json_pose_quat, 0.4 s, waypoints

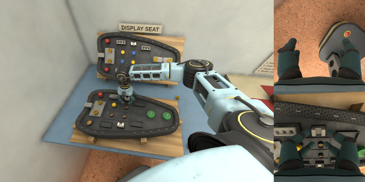R 498 -173 890, 0 0 -100, -61 -79 0, 43, tips 18 -31 130, 19 28 131, -19 20 129, -19 -20 129. L 64 318 485, 0 0 -100, 48 -88 0, 112, tips 19 66 131, 19 -66 131, -19 -66 131, -19 66 131. Base. Head -29 50. Camera 120 -37 1452, 56 -31 -77, -48 -88 0
{"right": {"position": [0.498, -0.173, 0.890], "rotation": [0.000, 0.947, -0.320, 0.001], "gripper": 0.043, "thumb": [0.018, -0.031, 0.130], "index": [0.019, 0.028, 0.131], "middle": [-0.019, 0.020, 0.129], "ring": [-0.019, -0.020, 0.129]}, "left": {"position": [0.064, 0.318, 0.485], "rotation": [0.000, -0.969, -0.247, 0.001], "gripper": 0.112, "thumb": [0.019, 0.066, 0.131], "index": [0.019, -0.066, 0.131], "middle": [-0.019, -0.066, 0.131], "ring": [-0.019, 0.066, 0.131]}, "base": [0.000, 0.000, 0.000], "head": [-0.501, 0.872]}

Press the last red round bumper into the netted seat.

{"right": {"position": [0.495, -0.177, 0.910], "rotation": [0.000, 0.947, -0.322, 0.001], "gripper": 0.037, "thumb": [0.018, -0.026, 0.130], "index": [0.019, 0.024, 0.130], "middle": [-0.019, 0.024, 0.130], "ring": [-0.019, -0.023, 0.130]}, "left": {"rotation": [0.000, -0.969, -0.247, 0.000]}}
